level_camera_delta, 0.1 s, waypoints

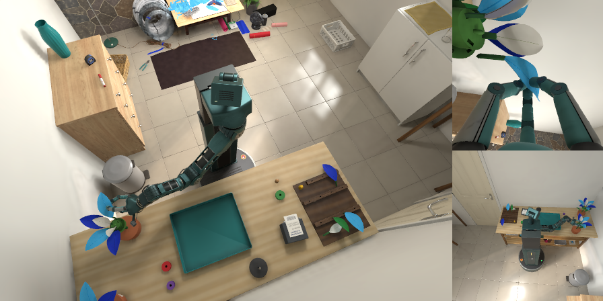R -574 1180 226, -100 8 -5, -10 -91 41, 2, tips 0 -8 152, 10 6 154, -7 4 152. Base. Camera 1478, -1 92 40, 100 1 0

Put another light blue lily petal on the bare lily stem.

R497510498499500500498t500507497i486492492m511494494 B500500500
